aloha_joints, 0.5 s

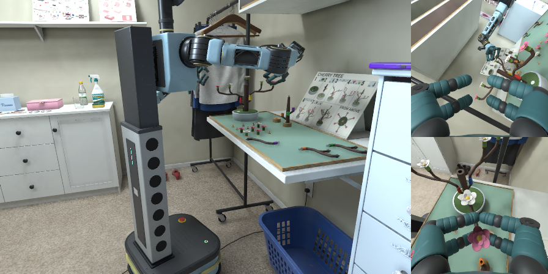R joints 77 46 -71 77 116 -72 32, 573 -140 1040, 8 70 -71, 99 -11 0, 0, tips 19 -7 108, 19 7 108, -19 12 109, -19 -12 110. L joints -10 18 24 121 116 -72 -39, 423 201 1096, 42 -89 17, -32 -33 -89, 20, tips 19 18 109, 19 -18 109, -19 -18 109, -19 19 109. Torso joints 710. Base. Camera -526 -1061 1168, 56 78 -29, 80 -59 -3
[-0.168, 0.322, 0.416, 2.115, 2.024, -1.264, -0.682, 0.18, 0.019, 0.018, 0.109, 0.019, -0.018, 0.109, -0.019, -0.018, 0.109, -0.019, 0.019, 0.109, 1.349, 0.808, -1.233, 1.350, 2.032, -1.257, 0.557, 0.00, 0.019, -0.007, 0.108, 0.019, 0.007, 0.108, -0.019, 0.012, 0.109, -0.019, -0.012, 0.110, 0.710, 0.000, 0.000, 0.000]

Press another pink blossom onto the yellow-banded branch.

[-0.169, 0.322, 0.416, 2.116, 2.023, -1.264, -0.682, 0.18, 0.019, 0.018, 0.109, 0.019, -0.019, 0.109, -0.019, -0.019, 0.109, -0.019, 0.019, 0.108, 1.334, 0.836, -1.224, 1.350, 2.041, -1.269, 0.529, 0.13, 0.019, -0.016, 0.109, 0.019, 0.016, 0.109, -0.019, 0.016, 0.109, -0.019, -0.016, 0.109, 0.710, 0.000, 0.000, 0.000]
